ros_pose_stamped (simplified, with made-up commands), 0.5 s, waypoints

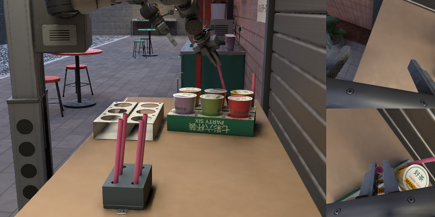R 676 88 245, 57 19 -80, 72 -59 37, 11. L 533 452 306, 61 -5 -79, -9 -100 0, 104. Base. Camera 252 -1611 469, 10 97 -24, 99 -11 0
right_pose: {position: {x: 0.6763, y: 0.0883, z: 0.2447}, orientation: {x: 0.835, y: 0.450, z: 0.311, w: 0.055}}
right_gripper: {position: 0.0107}
left_pose: {position: {x: 0.5332, y: 0.4516, z: 0.3064}, orientation: {x: 0.945, y: -0.042, z: 0.325, w: 0.012}}
left_gripper: {position: 0.1038}
base: {forward: 0.0000, left: 0.0000, turn_left: 0.000}

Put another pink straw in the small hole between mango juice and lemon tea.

right_pose: {position: {x: 0.7098, y: 0.0275, z: 0.2504}, orientation: {x: 0.857, y: 0.398, z: 0.307, w: -0.115}}
right_gripper: {position: 0.0084}
left_pose: {position: {x: 0.5334, y: 0.4508, z: 0.3066}, orientation: {x: 0.945, y: -0.042, z: 0.325, w: 0.012}}
base: {forward: -0.0002, left: 0.0000, turn_left: 0.001}
